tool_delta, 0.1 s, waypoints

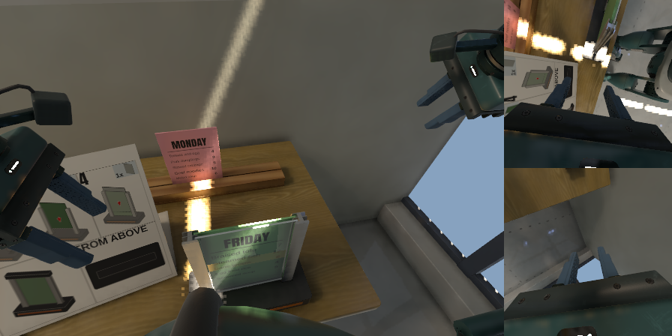R 322 196 364, 0 86 51, -10 -51 86, 36. L -205 242 151, 29 95 9, 25 1 -97, 62. Base. Head -11 42. Camera 518, 0 67 74, 100 0 0

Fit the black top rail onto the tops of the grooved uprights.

R499501500501501500500 L420497491502498499500 B500500500 E501501
